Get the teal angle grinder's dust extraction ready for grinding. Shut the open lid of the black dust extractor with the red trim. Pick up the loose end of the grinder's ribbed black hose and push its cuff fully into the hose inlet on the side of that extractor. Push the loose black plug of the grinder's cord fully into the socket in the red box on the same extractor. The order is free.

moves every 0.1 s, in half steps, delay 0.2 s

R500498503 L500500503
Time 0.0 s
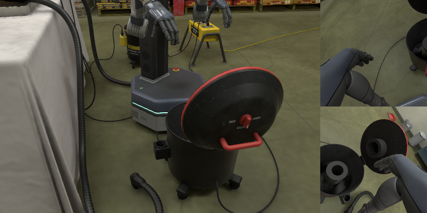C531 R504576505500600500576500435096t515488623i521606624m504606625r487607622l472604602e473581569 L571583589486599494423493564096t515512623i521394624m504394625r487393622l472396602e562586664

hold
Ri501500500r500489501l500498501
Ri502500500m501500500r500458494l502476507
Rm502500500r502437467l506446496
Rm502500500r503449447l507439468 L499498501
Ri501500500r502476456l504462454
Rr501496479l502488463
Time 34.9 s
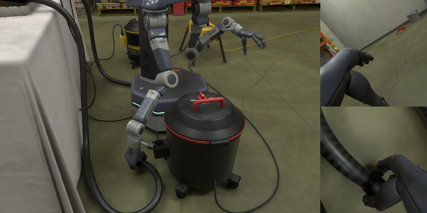C531 R473739501534582545441556442036t516516624i524567625m506569625r490540564l478539559e507645551 L634627612533583455446556563096t515512623i521394624m504394625r487393622l472396602e554653673

Ri500499500m500499500
Rt501518497i499493498m500492498r500501500l501500499
Rt502533492i498487495m499485495r500501498l501500497
Rt503541486i497482493m499482492r500500497
Rr500500497
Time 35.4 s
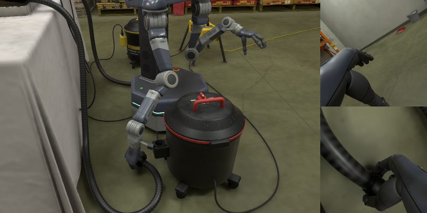C531 R473739501534582545442557442031t516519624i524563625m506566625r490541563l479539558e507645551 L634627612533583455446556563096t515512623i521394624m504394625r487393622l472396602e554653673

Rt503539486i497481493m499482492r500500497l501501498
Rl501501498
Rm500481492r500501497l500501498
Rl500500498
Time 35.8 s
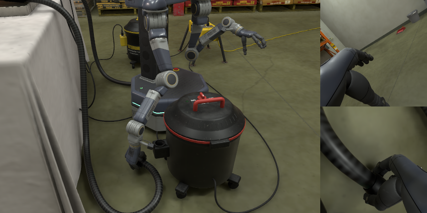C531 R473739501534582545442557442029t515521624i522563625m505566625r490542560l479540555e507645551 L634627612533583455446556563096t515512623i521394624m504394625r487393622l472396602e554653673

R496488493499502501500
R489472483500504503500r500501497l500501498
R489448471500508503500
R492426463500512506500
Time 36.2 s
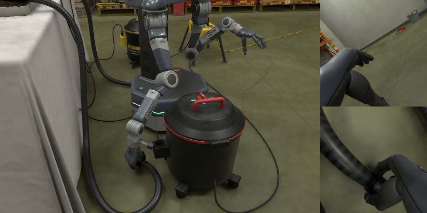C531 R472735499535582545440556443028t513522623i523563625m507567626r490543557l478541552e508644550 L633627612533583455446556564096t515512623i521394624m504394625r487393622l472396602e554653673

R498414460501514507500
R502410462500518508500t506536487i498479492m498479490l500501499e526480478
R506408463500520508500e530478479
R511406465500522508500e527478479
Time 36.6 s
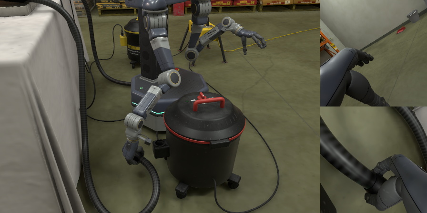C531 R472719491535584542432554450028t514522623i523564625m507567626r490543556l478542552e512641546 L633627612533583455446556563096t515512623i521394624m504394625r487393622l472396602e554653674

R515406466500524511500e526476481
R519408468500526511500e527474479
R522410471501528513500e527472477
R528410471503530511500e526468475
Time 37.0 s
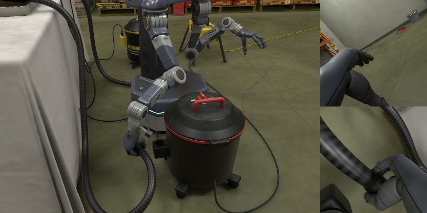C531 R475699483536586536421549463026t515522623i524562625m507565625r490544556l478542551e518635541 L633627612533583455446556564096t515512623i521394624m504394625r487393622l472396602e554653674

R537414473503530511500e526464475
R547420474504530513500e529462478
R558434480504528510500
R567450486503524509500t507537487i496483493
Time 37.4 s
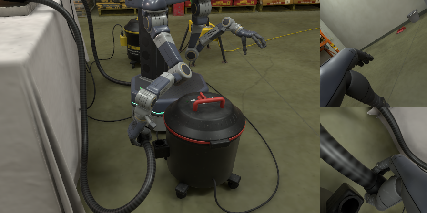C531 R484681477537588531412543483026t514522623i524561625m507565625r490544557l478542551e524627536 L633627612533583455446556563096t515512623i521394624m504394625r487393622l472396602e554653673

R562472493504518507500
R548494501503512506500
R528502503
R508500503498506504500
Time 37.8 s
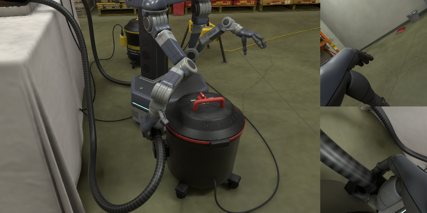C531 R498675475537588530409541495027t513522623i523561625m507565625r490544557l478542551e529623535 L633627612533583455446556564096t515512623i521394624m504394625r487393622l472396602e554653673

Rt509537487i498482493
R499498501
hold
R499496501
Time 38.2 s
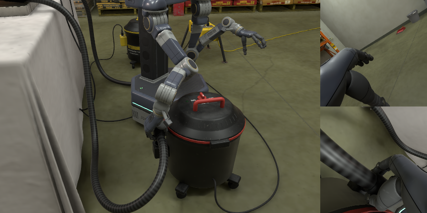C531 R498675475538588529409541496026t514522623i525561625m507565625r490544557l478542551e529623536 L633627612533583455446556563096t515512623i521394624m504394625r487393622l472396602e554653673

hold
hold
hold
Rt510537487
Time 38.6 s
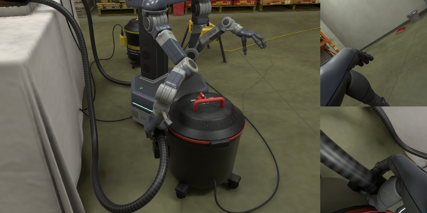C531 R498675475538588529409541495026t514522623i525561625m507565626r490544557l478542551e529623535 L633627612533583455446556564096t515512623i521394624m504394625r487393622l472396602e554653673

R501498501
R501506501497506508500
R501516501497510514500
R504520502497510514500
R504520502497510511500
R501518501t510537486m498480489
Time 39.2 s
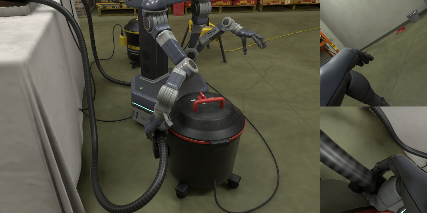C531 R499679475534590527407535498026t515522623i525560625m507565625r490544556l478542551e530625537 L633627612533583455446556564096t515512623i521394624m504394625r487393622l472396602e554653673

R499516501
R499516501
R499516501
R499516501
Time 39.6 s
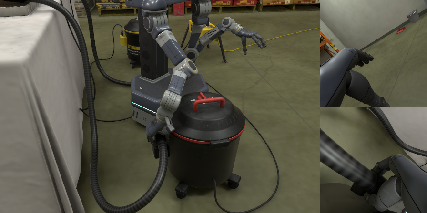C531 R499684475533591526406534499026t515522623i525560625m508565625r490544556l478542551e529626538 L633627612533583455446556564096t515512623i521394624m504394625r487393622l472396602e554653673

R499514501t510537487
hold
R501504501498504504500
hold
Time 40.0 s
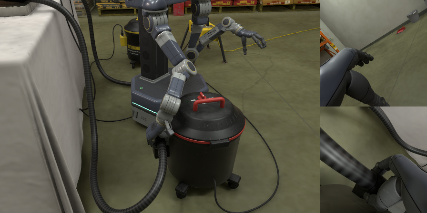C531 R499686475532591526406534499026t516522623i525560625m508564625r490544556l478542551e528627538 L633627612533583455446556563096t515512623i521394624m504394625r487393622l472396602e554653673

hold
hold
hold
R501510501
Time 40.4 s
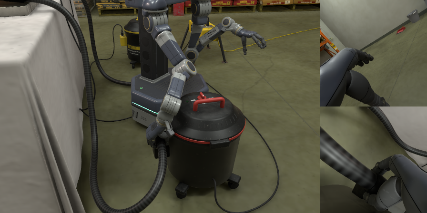C531 R499687475532591526406533499026t516522623i525560625m508564625r490544556l478542551e528627538 L634628612533583455446556563096t515512623i521394624m504394625r487393622l472396602e554653673

R501518501
R503522503
R503528503t502538487i496485494m497484492
R503534503
R504538504
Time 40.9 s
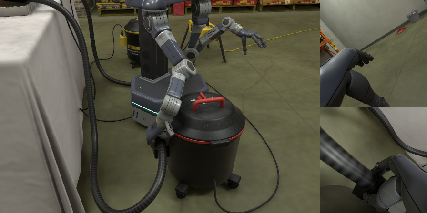C531 R499687474531591526405532499025t517521624i525559625m508563625r490544555l478542551e527627537 L634627612533583455446556563096t515512623i521394624m504394625r487393622l472396602e554653674

R504540504
hold
hold
R506530506
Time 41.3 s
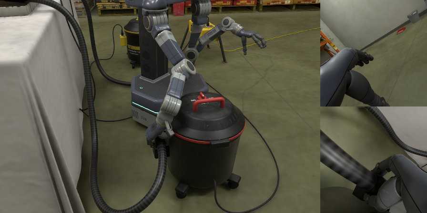C531 R498687474530592525405532500026t514519623i524558624m506562625r490544555l478542551e527627537 L634628612533583455446556563096t515512623i521394624m504394625r487393622l472396602e554653674

R506522506
R506514506
R506504506
R504496504e508494503
R504490504
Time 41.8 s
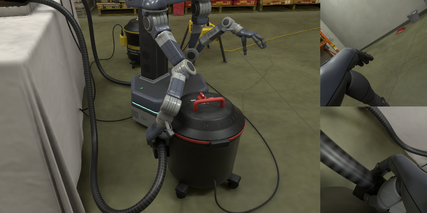C531 R498687474531592525405532500026t514520623i524559625m506563625r490544555l478542551e528627538 L634628612533583455446556563096t515512623i521394624m504394625r487393622l472396602e554654673

R504488504t504538487i497484493m499483491
hold
hold
R501492504t503530491i497486494m499485493
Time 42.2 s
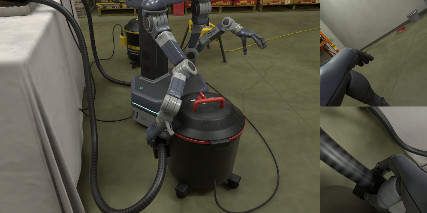C531 R499687474531592525405532500026t515522624i524561625m506565626r490544556l478542551e529627538 L633627612533583455446555564096t515512623i521394624m504394625r487393622l472396602e554653673

Rt501512498i499494498m500494498r500499500
Rt500499500i500501500m500501500r500500501
Rt500498500i500502500m500502500r500500501
Rt500497500i500502500m499503500r500501500
Rt500497500i500502500m499503499r500500499
Rt500490500i500515500m499513499r500499502l500500502
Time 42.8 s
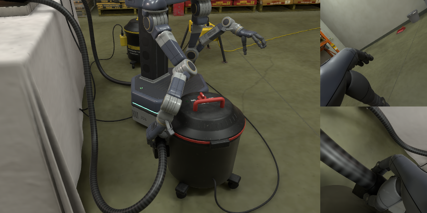C531 R499686475531592525405532500033t515519624i525565625m507568627r490545557l478542551e529626538 L634627612533583455446556563096t515512623i521394624m504394625r487393622l472396602e554653674

Rt500489500i499521499m499517498r500496504l501498505
Rt500493500i499516499r500495505l501496505
Rt500500501i499505500m500504500r500498505l501498505
Rm501498500l500500503
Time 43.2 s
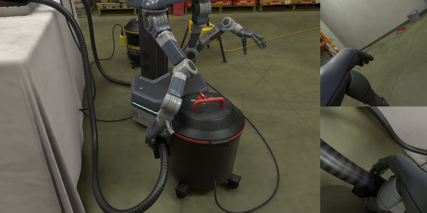C531 R499686475531592525405532501060t515509624i524583625m506584625r490541561l479540555e529626538 L634627612533583455446556563096t515512623i521394624m504394625r487393622l472396602e554653674

Rt500503500r500501503l500500503
R497496497i500499500r500500502
R494484494
R493468493r500499501
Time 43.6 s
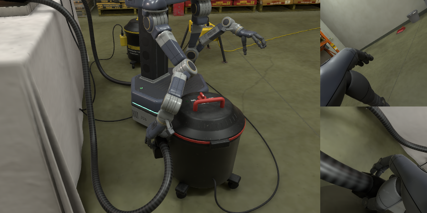C531 R499685474531592525405532501056t515511624i524582625m507582625r490541565l478539559e529626538 L634627612533583455446556563096t515512623i521394624m504394625r487393622l472396602e554653674

R489456491
R483452488
R483458488
R483466491
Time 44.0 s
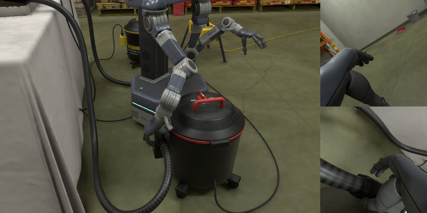C531 R496677472531592525405532501056t515511624i524582625m507582625r490540566l478539559e528623535 L633627612533583455446556563096t515512623i521394624m504394625r487393622l472396602e554653674

R490480496
hold
hold
hold
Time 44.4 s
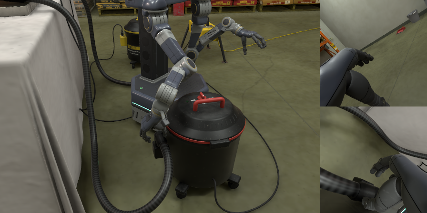C531 R494673471531592525405532501056t515512624i524582625m507582625r490540566l478539559e528622533 L633627612533583455446556563096t515512623i521394624m504394625r487393622l472396602e554653674

hold
R499500501
hold
R499500501
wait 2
R487490495501508499500t500504500i500497500m500497500
R475484491504516499500t500505500i500495500m500495500
R463494494507524499500t500505500i500495500
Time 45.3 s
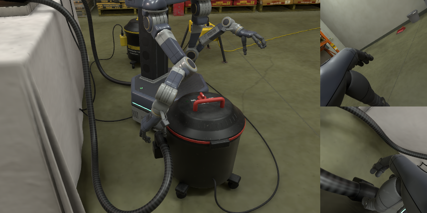C531 R493672471532591525405532503054t515512624i524581625m507582625r490540566l478539559e527621532 L634627612533583455446556563096t515512623i521394624m504394625r487393622l472396602e554653674

R455510499507530499500t500504500i500495500m500495500
R452526507507532496500i500498500m500499500
R454534516507532496500t501513498i499494499m500494499r500500498l501501499
R460542525509532497500t500503500i500498500m500499500r500500501l501500500
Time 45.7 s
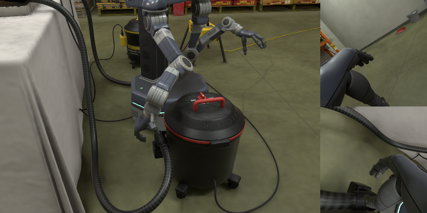C531 R484674470539589522409533525043t515518624i524575625m507576625r490540566l478539559e518617525 L633627612533583455446556563096t515512623i521394624m504394625r487393622l472396602e554653674

R465548530509532497500t501510498i500494499m500494499r500501499l500500499
R470550535509532497500t499494501i501502501m500501501r500500501l500500501
R472550540509532497500
R478552546510532499500e479514504
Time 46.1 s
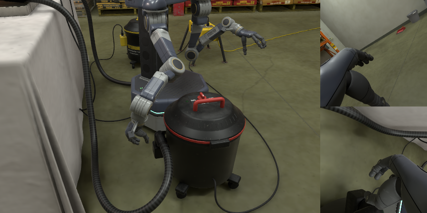C531 R477684475545587518418533547031t516526623i524571625m507572624r490540565l479539559e510619523 L633627612533583455446556563096t515512623i521394624m504394625r487393622l472396602e554653674

R485552551510532499500e484516507
R490552554510532499500
R494550558510532499500
R500550561510532499500
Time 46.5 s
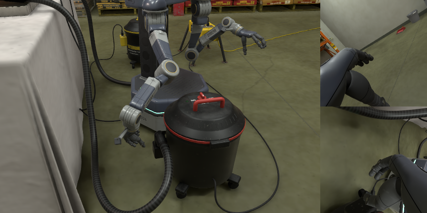C531 R473696486550585513433529568040t515519624i524574626m507574625r490540566l479539560e505623525 L633627612533583455446556563096t515512623i521394624m504394625r487393622l472396602e554653673

R506548561510532499500
R510546562510532499500
R516542565510532499500
R523540567510530499500
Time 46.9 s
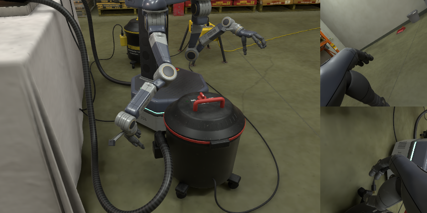C531 R473707499554584506452524585040t515519624i524574626m507574625r490540566l479539560e505630530 L633627612533583455446556563096t515512623i521394624m504394625r487393622l472396602e554653673

R527538568510530499500
R532536569510532499500e523520530
R537534567510532499500
R544530566510532499500
